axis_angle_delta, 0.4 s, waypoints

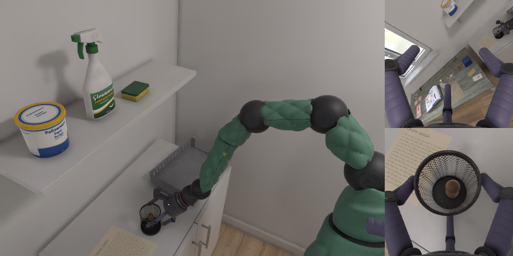R 555 -510 56, 71 -18 -68, 12 -92 36, 102. L 420 69 709, 61 -73 -30, -79 -55 -28, 102. Camera 666 166 987, -28 -76 -58, -95 31 6

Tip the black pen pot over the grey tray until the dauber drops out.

right gripper: 6.8
left rotation: -0.73 -0.68 -0.07 0.1
